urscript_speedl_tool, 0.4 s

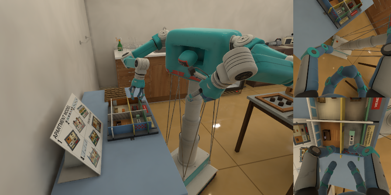R -80 460 906, -21 98 -4, 83 16 -53, 40, tips 0 -27 123, 27 0 123, 0 27 123, -27 0 123. L 192 286 547, -23 76 61, -28 -65 71, 72, tips 0 102 102, 33 0 123, 0 17 79, -33 0 123. Base. Camera 681, -1 46 89, 100 2 0

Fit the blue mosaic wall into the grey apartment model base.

halt
